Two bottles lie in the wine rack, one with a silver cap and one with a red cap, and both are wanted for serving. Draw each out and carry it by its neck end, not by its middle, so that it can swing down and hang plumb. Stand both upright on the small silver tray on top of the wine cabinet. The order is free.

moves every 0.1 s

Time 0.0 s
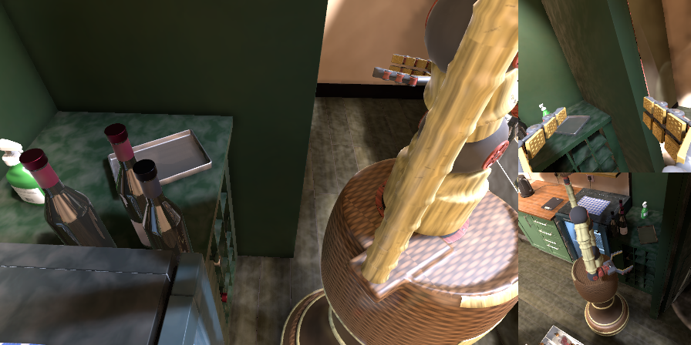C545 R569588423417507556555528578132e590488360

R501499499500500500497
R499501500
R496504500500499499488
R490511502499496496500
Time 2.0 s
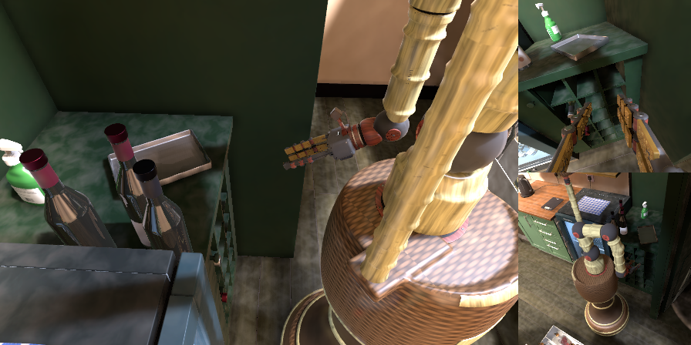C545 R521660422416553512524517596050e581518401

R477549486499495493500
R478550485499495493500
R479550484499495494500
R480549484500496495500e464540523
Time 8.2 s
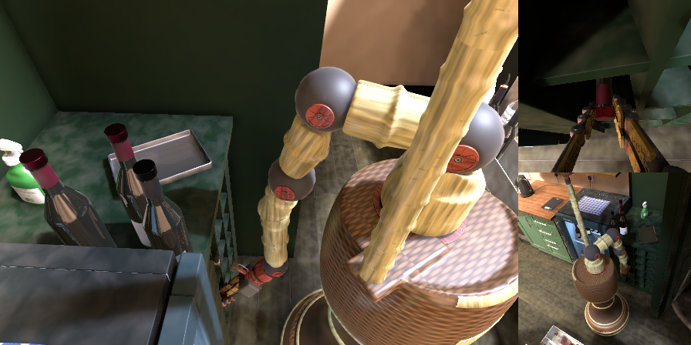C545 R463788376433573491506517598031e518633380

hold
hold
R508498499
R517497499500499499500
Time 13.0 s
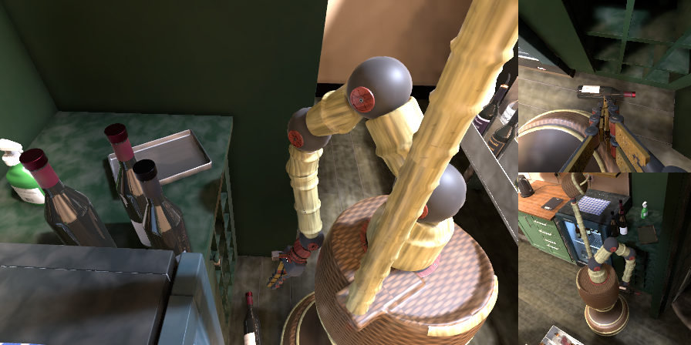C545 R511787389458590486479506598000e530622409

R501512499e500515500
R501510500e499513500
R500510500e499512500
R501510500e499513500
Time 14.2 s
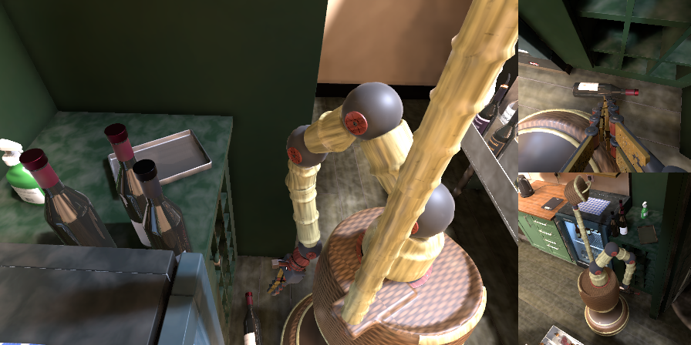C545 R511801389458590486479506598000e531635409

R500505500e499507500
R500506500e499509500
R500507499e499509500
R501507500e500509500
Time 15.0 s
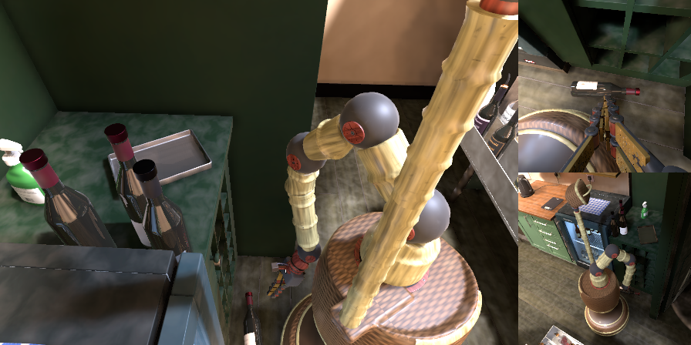C545 R511806389458590486479506598000e530641409

R501505500e499507501
R501504500e499507500
R501503500e500506500
R500502500e499505500
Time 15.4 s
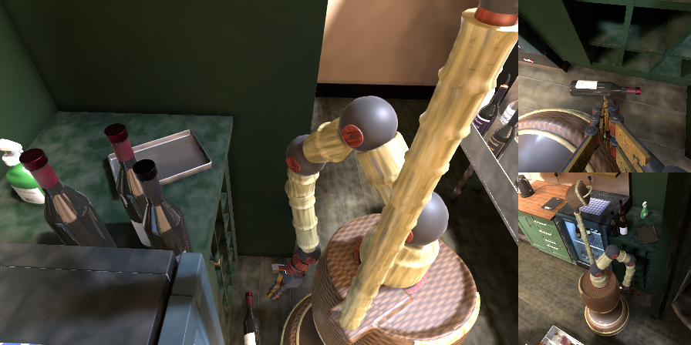C545 R511809389458590486479506598000e531643409

R500502500e499505500
R500503499e499505500
R501503499e499505500
R501502500e499505500
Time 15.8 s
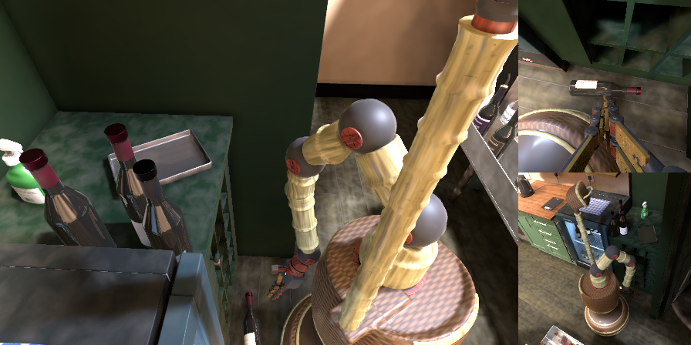C545 R511810389458590486479506598000e530645409

R501501500e500504501
R500501500e500504500
R500501500e499504500
R500501500e499503500
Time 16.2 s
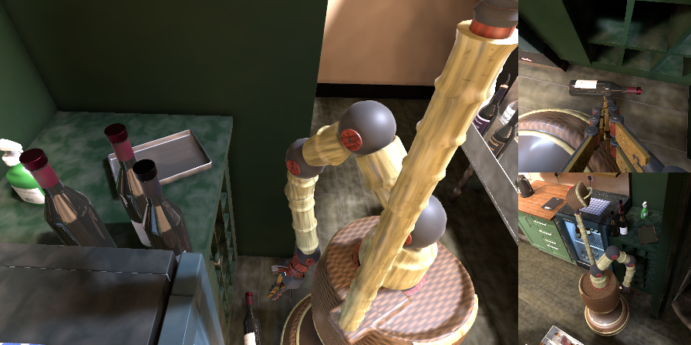C545 R511811389458590486479506598000e531646409

hold
hold
hold
R500501501500499500510
R499503503501497500518
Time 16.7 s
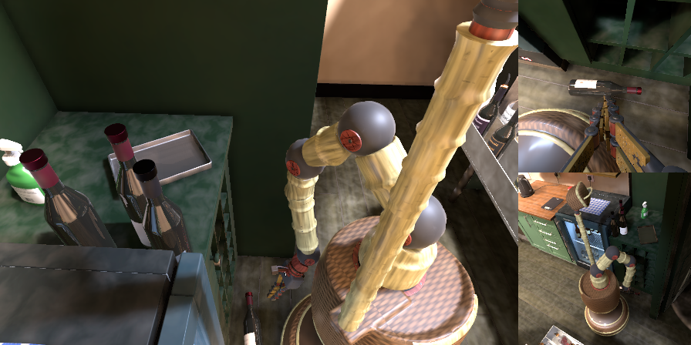C545 R511812389458590485478506597000e530647409

R496506505502494500500
R494509507502490500527
R492514510503487500500
R491516512504484500524
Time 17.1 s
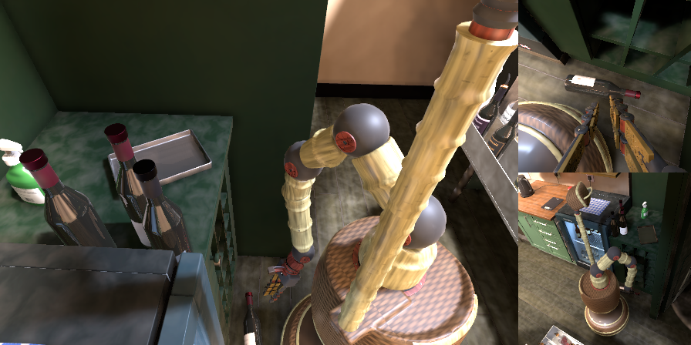C545 R508816392460590483467503594021e530650411

R490518512504483500500
R489518513504482500515
R490518513505482499500
R489517514505482499512
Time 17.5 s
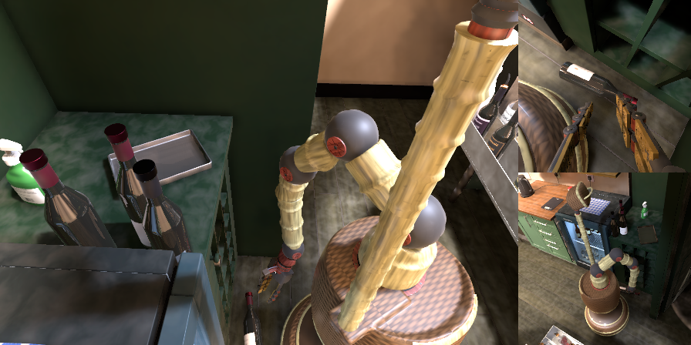C545 R504825398466592479442497581046e527656413

R489517513505482500500
R490517513504482500500
R490517512504482500500
R490516513505483500500
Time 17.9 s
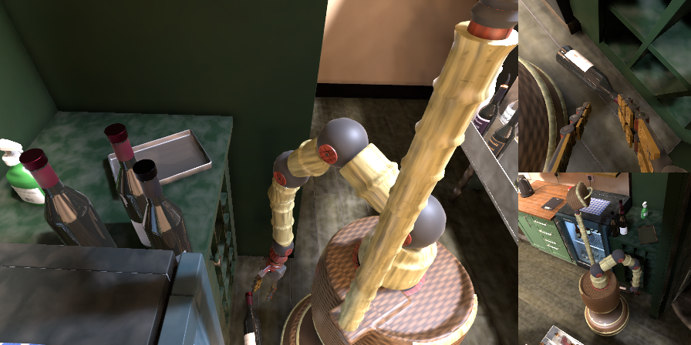C545 R499833403472593476423493564052e523663416

R490517513505483500500
R490517513505482500500
R490517513505482500500
R490517513505482500500
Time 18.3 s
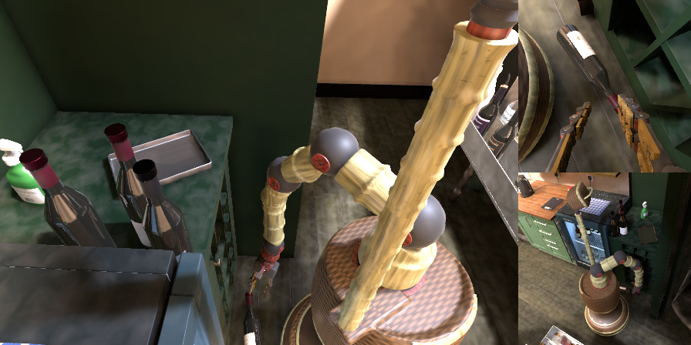C545 R495841408479595476410490542052e518670417

R490517513504482500500
R490517513504482499500
R489517513505482499500
R489517513505483500500
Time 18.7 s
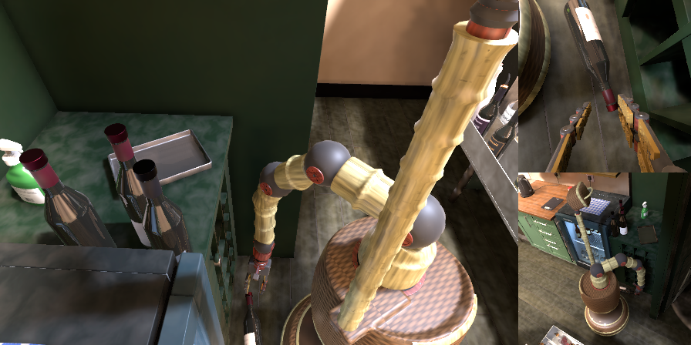C545 R491848413486596477402490517052e513677419

R490517513505483500500
R490517513504484500500
R491515512504485500500
R493512509503488500500
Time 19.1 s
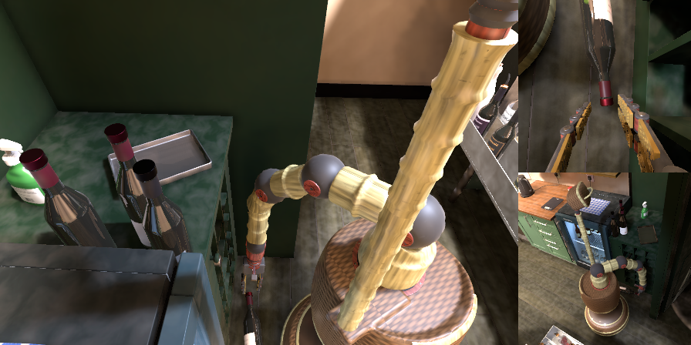C545 R487856418491598480401490494052e509685419

R495507506503492500500
R497503504502496501500
R499500502501498501500
hold
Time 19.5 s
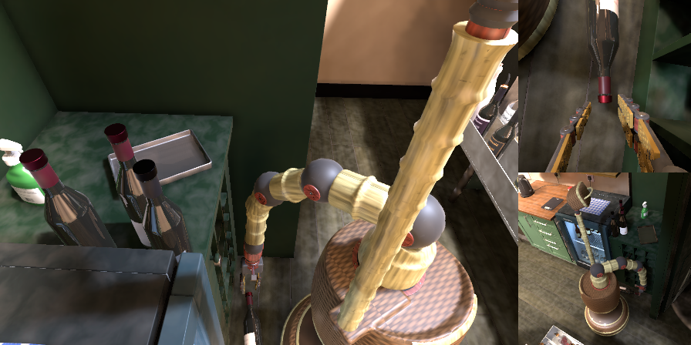C545 R485857420492598481401489488052e509687419

hold
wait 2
R500502499
R500507498
R500513496
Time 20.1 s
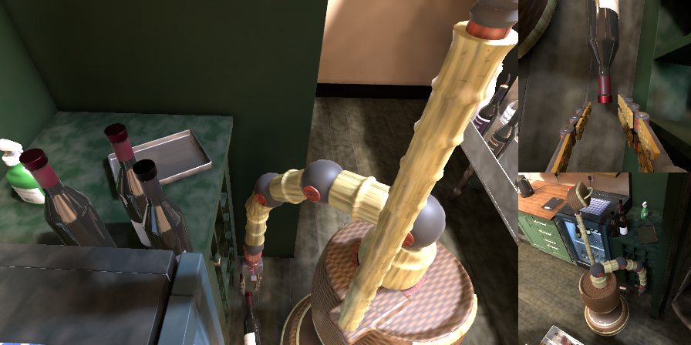C545 R485859420492598481401490488052e509689418

R498517496
R499519494
R498520495e503525492
R498519495
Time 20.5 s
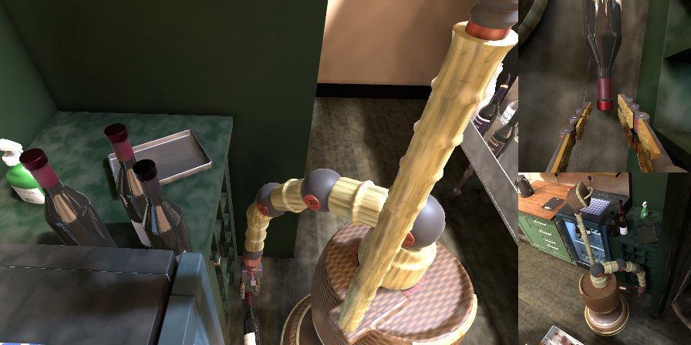C545 R484867418492598481401490488052e510698415

R499519495
R499513497
R499510498
R500505498
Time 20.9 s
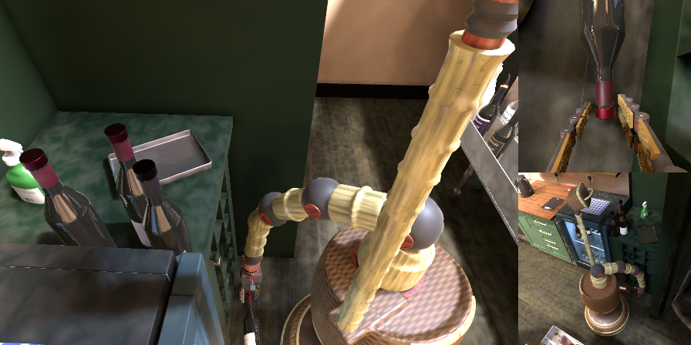C545 R484874416492598481401490488052e512705412

hold
hold
R501498500500500500460
R501498500500500500460
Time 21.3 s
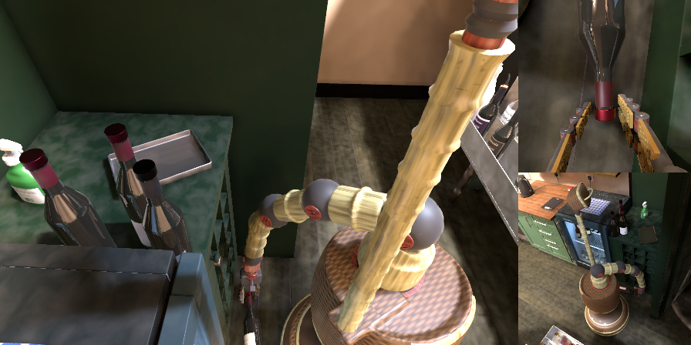C545 R484875416492598481401489488052e512706412

R500498500500500500460
hold
hold
R501498499500500500460
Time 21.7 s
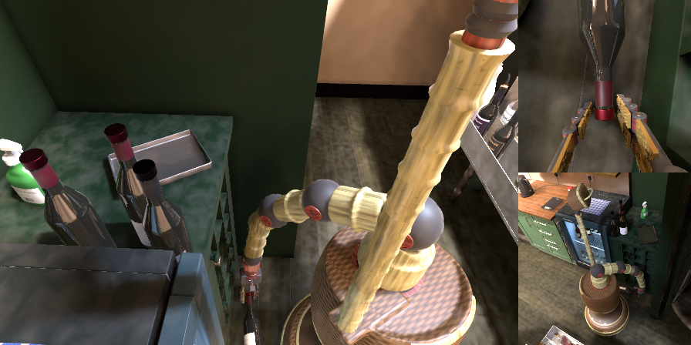C545 R484875416492598481401490488047e512706412

R501498499500500500460
R500498499500500500465
R500498500
hold
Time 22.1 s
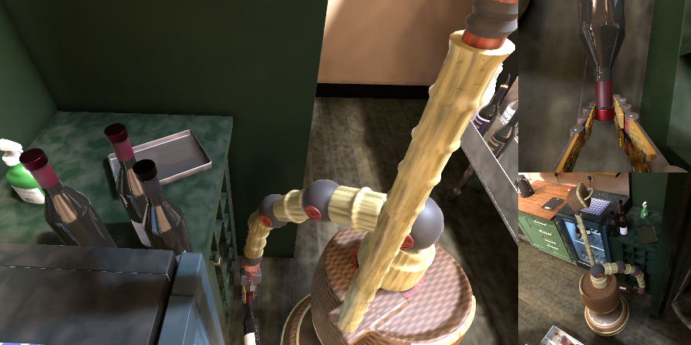C545 R484875416492598481401490488031e512706412

hold
hold
hold
hold
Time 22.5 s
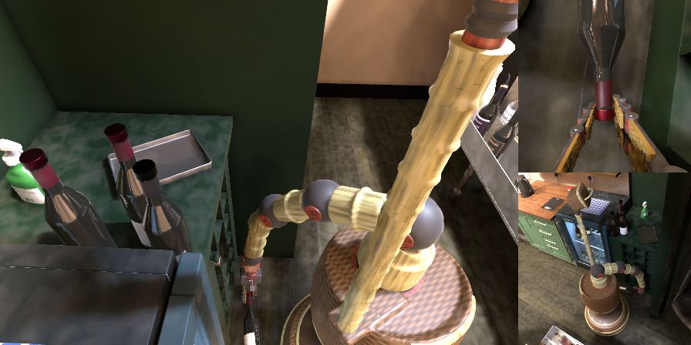C545 R484875416492598481401490488031e512706412

R501493499
R501487498
R501477497
R501467495499500500500
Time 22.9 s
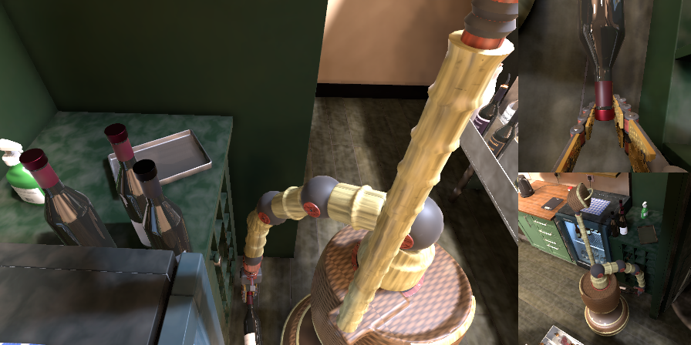C545 R484871416492598482401490488031e510701412

R502456493498501499500
R503448491
R504444489497501499500
R505445487496501499500
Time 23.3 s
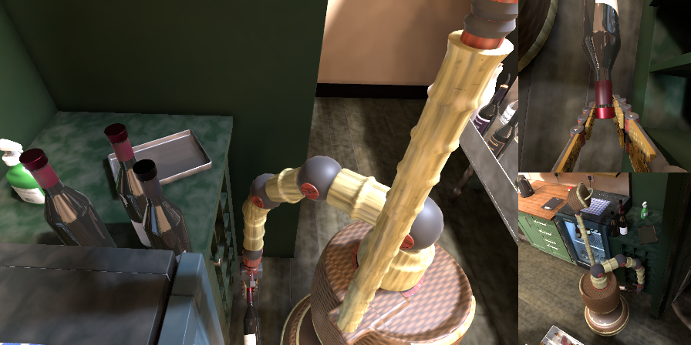C545 R485856414492598483401490489031e505682414

R506446484496502499500
R507448482496502499500
R508449480497502499500
R509452478497503499500
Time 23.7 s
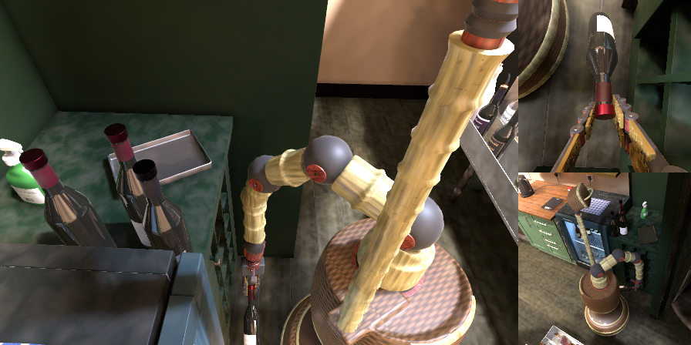C545 R488833407493598482401491492031e505661411

R509455476497503499500
R510459473496504499500
R510464471496504499500
R510468470497505499500
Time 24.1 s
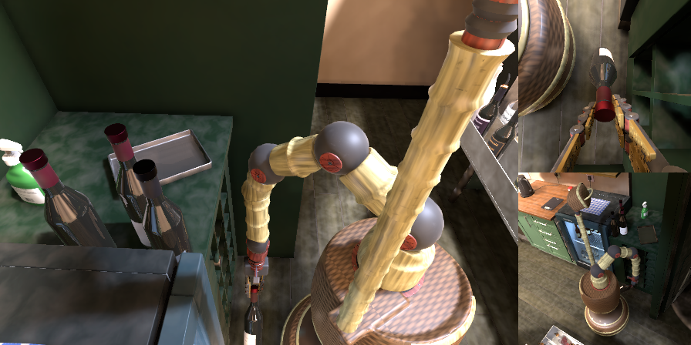C545 R491817396493598481400492498031e506645404

R509474470497505499500
R508478470497506499500
R508485471496506499500
R506487473497507500500
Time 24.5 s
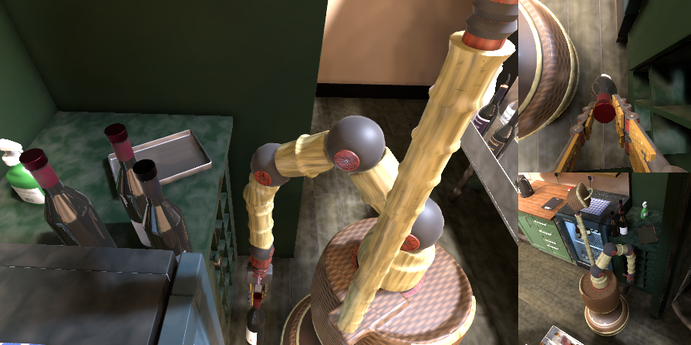C545 R494809385493598480400494506032e508637394

R505482478496510500500
R503475482495514500500
R502470488494517499500
R502470491495518499500
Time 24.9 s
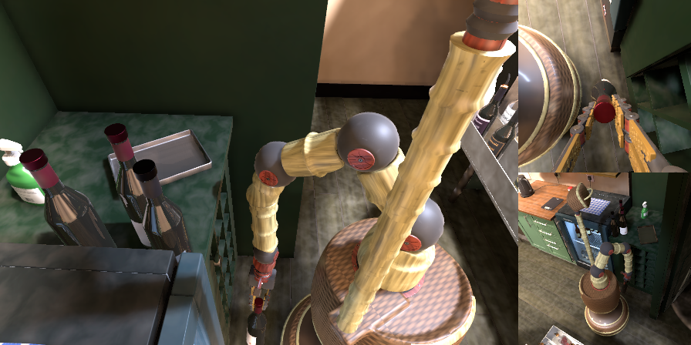C545 R496802377490597478403496524031e511631389

R501470494495518499500
R501472495495517499500
R501477496496513499500
R501484497497508500500
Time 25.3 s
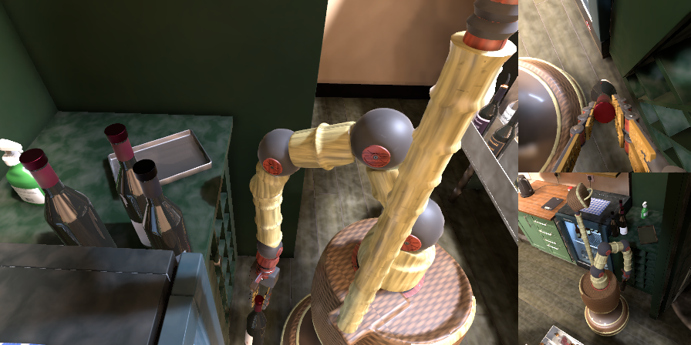C545 R496792375486596476411499546031e512621389

R500491498498504500500
hold
R501496500
hold
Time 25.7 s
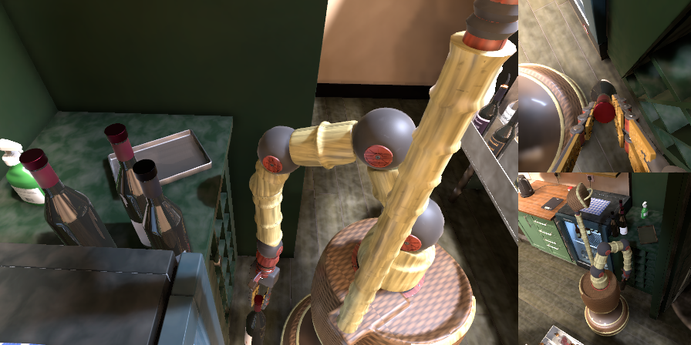C545 R496791374486596475413500549031e512620389

hold
R501496500498500501500
hold
R501494500
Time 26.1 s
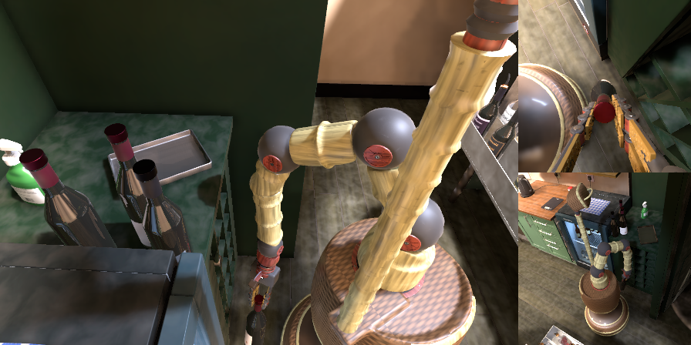C545 R496791375486596475413500549031e512620389

R500489500e499492502
R500484500e498487502
R500479500e498482502
R501475500498500501500e499479503
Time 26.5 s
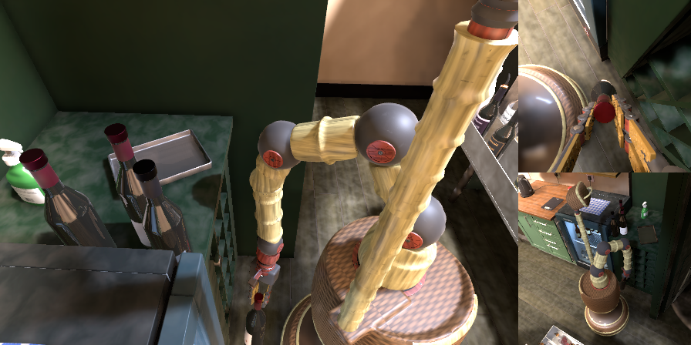C545 R496786375486596475413500549031e513616389

R501472500e499476503
R501473500e498476503
R501475499e497478502
R501476499e497479502
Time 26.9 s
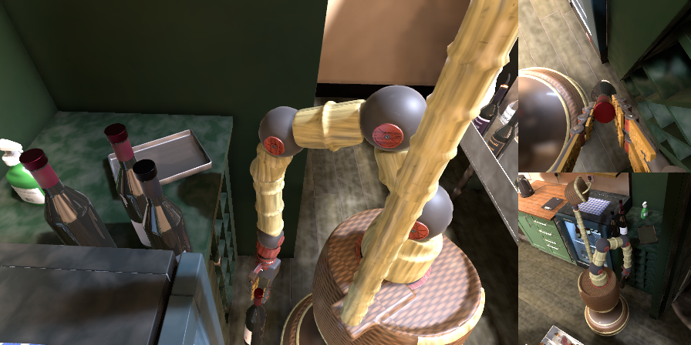C545 R496777375486596474413500549031e513606389

R501477500e497480502
R501477500e497481503
R501477500e497480502
R501477500e497480502
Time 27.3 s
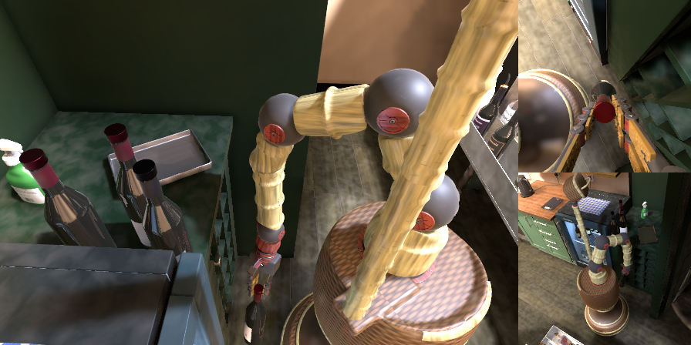C545 R496769375486596474413500549031e513598389

R501479500e497482502
R501480500e497483502
R501480500e497483502
R501480500e497482503
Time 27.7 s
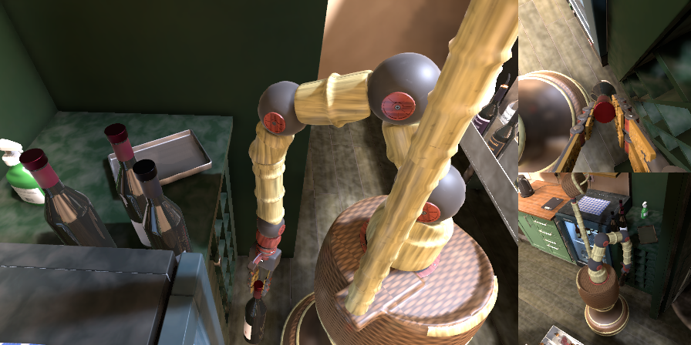C545 R496763375486596474413500549031e513591389

R501480500e497482503
R501480500e497482502
R501480500e497482502
R501481500e497484502
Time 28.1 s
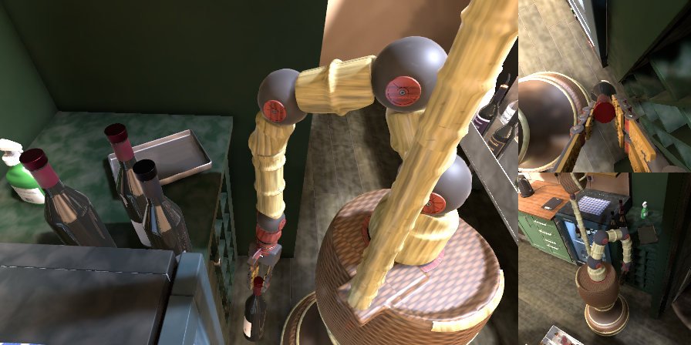C545 R496755375486596474413500549031e513585389

R501482499e497484502
R501483499e497486502
R501484500e497486502
R501484500e498487503
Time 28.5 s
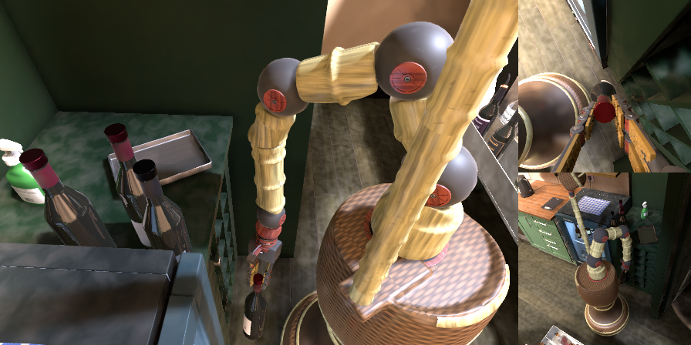C545 R496751374486596474413500549031e513579389

R502485500e498487502
R501486500e497489502
R501487500e497489503
R501487500e497490502
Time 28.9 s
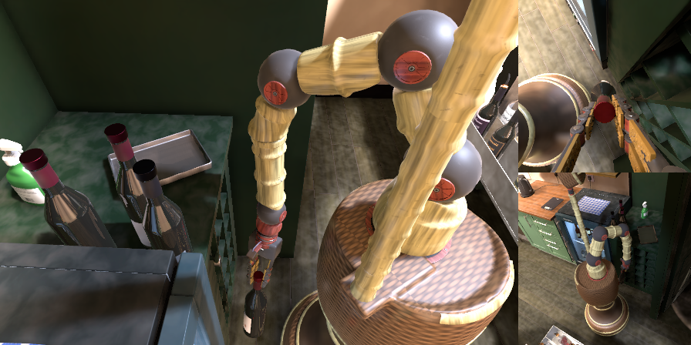C545 R496746375486596474413500549031e513575389

R501486500e497489502
R501486500e497489502
R501486500e497488502
R501488500e497490502
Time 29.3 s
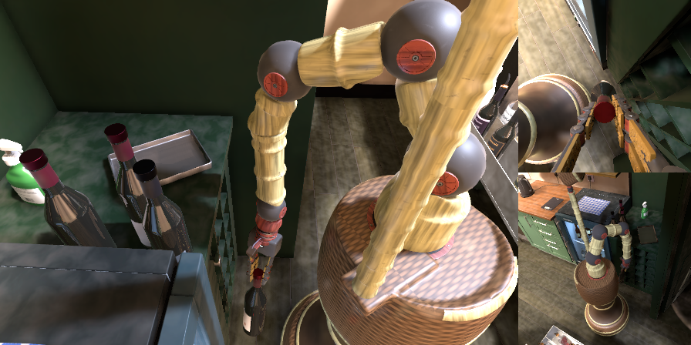C545 R496742375486596474413500549031e513571389

R501489500e497491502
R501489500e497492503
R501488500e497491502
R501488500e497490502
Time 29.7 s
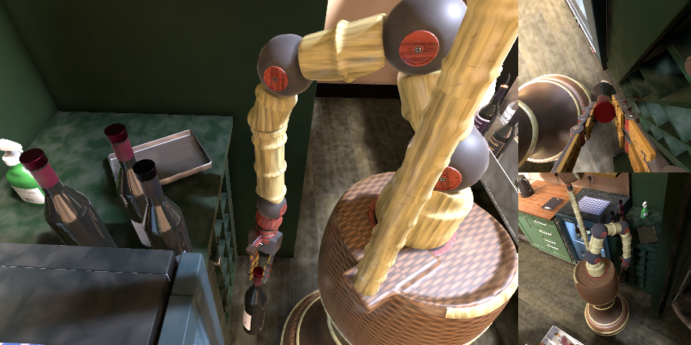C545 R496739375486596474413500549031e513568389

R501489500e497491502
R502490499e497493502
R502489499e497492502
R501488500e497491502
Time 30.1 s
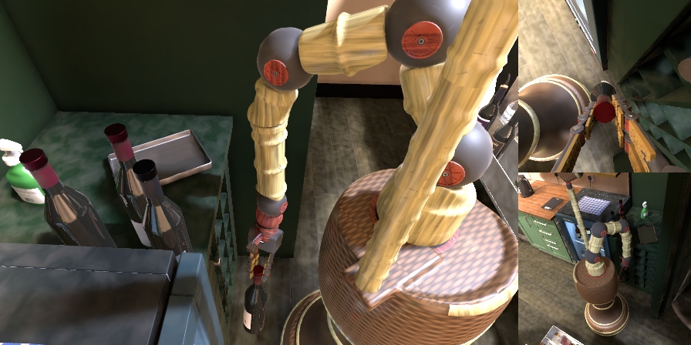C545 R496736374486596474413500549031e513565389

R501489500e497492502
R501490500e497493502
R501491500e497493502
R501491500e497494502
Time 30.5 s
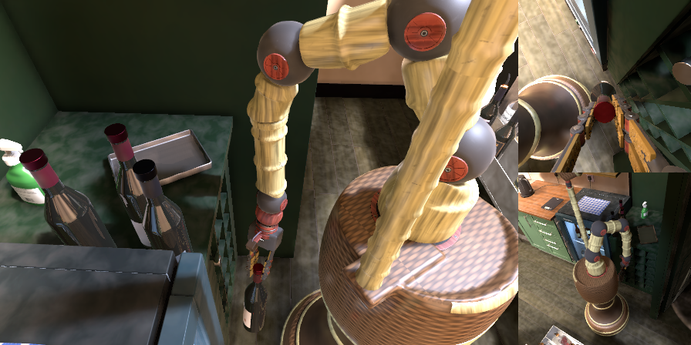C545 R496733374486596474413500549031e513563389

R501492500e497494502
R501492500e497494502
R501493500e497496502
R501493500e497495502
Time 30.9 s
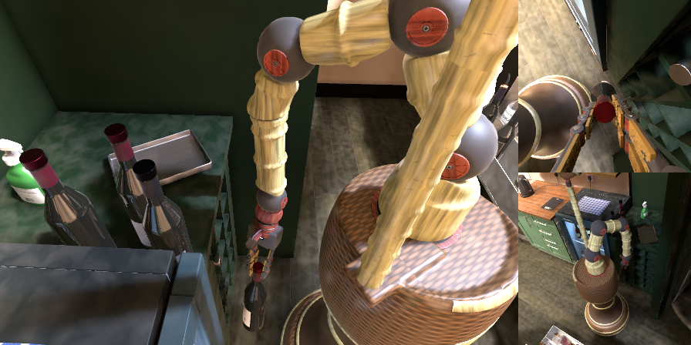C545 R496732375486596474413500549031e513561389

R501493500e497495502
R501493500e497496502
R502493500e497496502
R502493500e497496502
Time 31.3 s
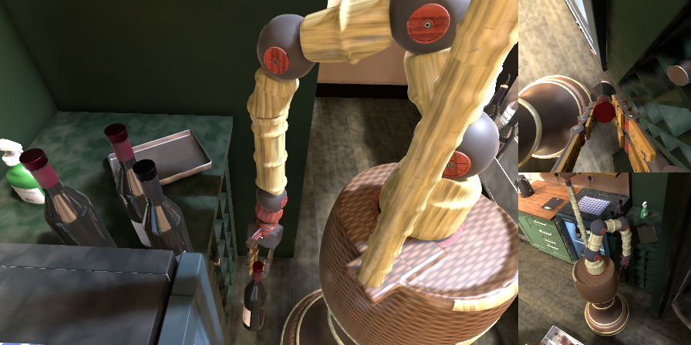C545 R496731375486596474413500549031e513560389

R501493500e497496502
Re496500502
hold
hold
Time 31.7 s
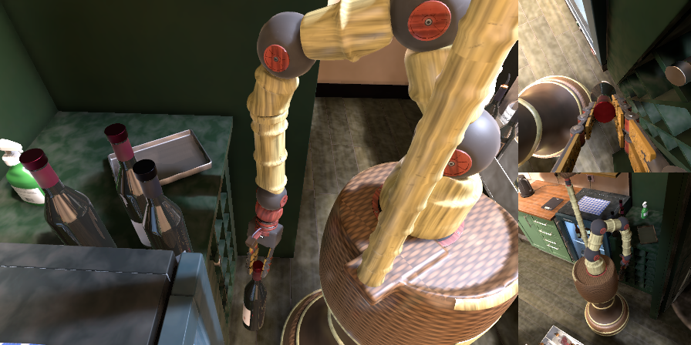C545 R496730375486596474413500549031e513559389

hold
hold
hold
hold
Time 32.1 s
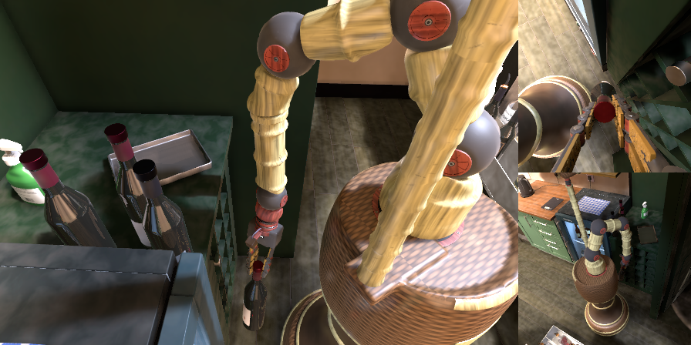C545 R496730375486596474413500549031e513559389

hold
hold
hold
hold
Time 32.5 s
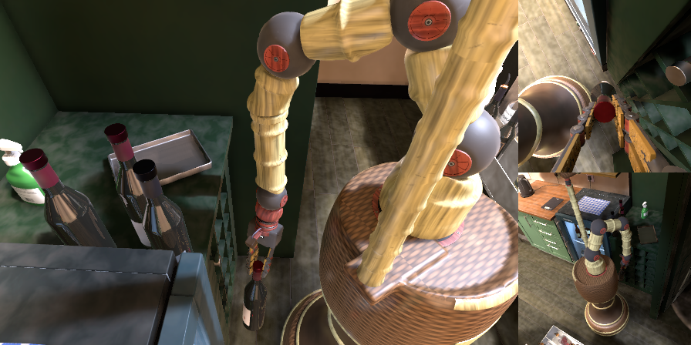C545 R496730375486596474413500549031e513559389

hold
hold
hold
R502492501499501501507
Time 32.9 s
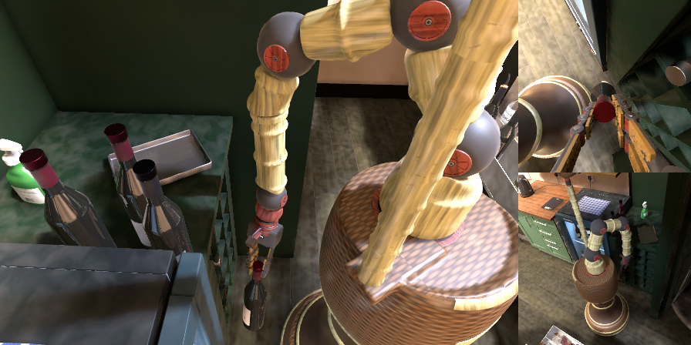C545 R496730375486596474413500549031e513559389

R502487502
R502479504499503501500
R502472505498504500500
R502461508498506500500
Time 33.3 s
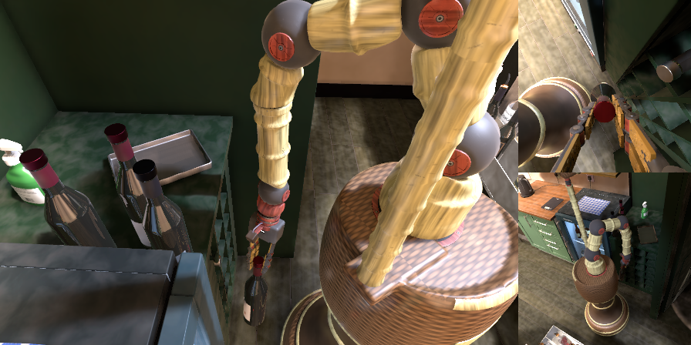C545 R496724376484595475415500552032e515553390

R502453510499508501500
R503446511499509501500
R504442512499510501500
R504440513498510500500
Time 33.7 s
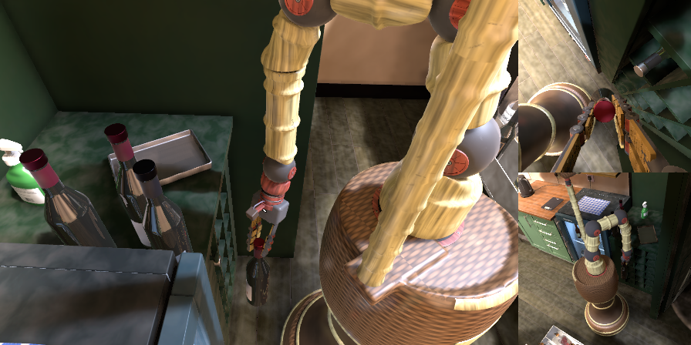C545 R497704381481595477422499562032e522534391

R503440513498510500500
R503441513499510501500
R503441513499511501500
R503440513499511501500
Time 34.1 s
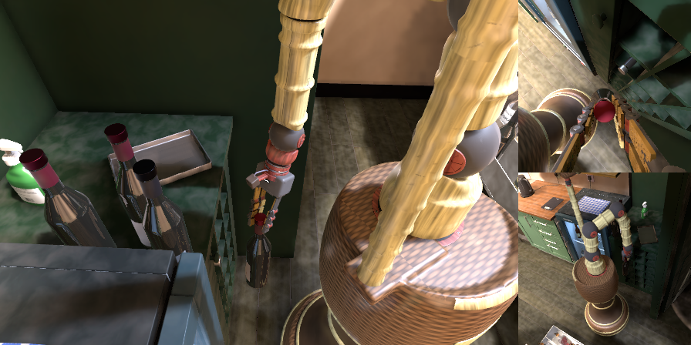C545 R498681386476595479432499573032e532513390

R503440513499511500500
R503441513499510500500
R503441514499510501500
R503441514499511501500
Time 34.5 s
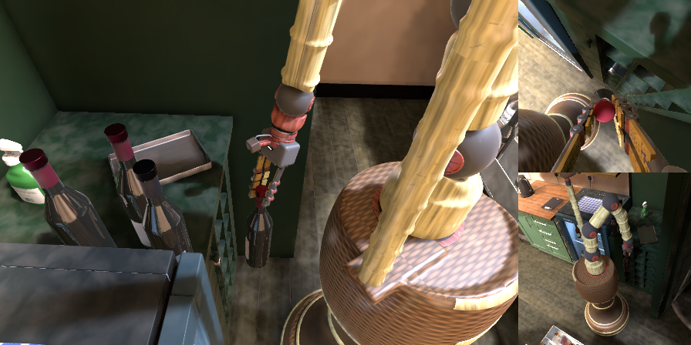C545 R499658392473595482443500582032e543492385

R503440514499511501500e540464474
R502440513499511501500e546472468
R502440514499511501500e549478463
R503440514500511501500e549485461
